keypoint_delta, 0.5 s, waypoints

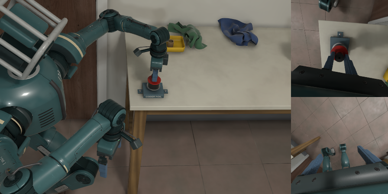R -30 997 720, 0 100 0, -30 0 -95, 110. L 126 1109 1239, 0 100 1, 8 -1 100, 30. Base. Camera 1205, 5 71 71, 100 -8 0

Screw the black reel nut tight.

R500500500 L499500502445500475551500525 B500500500
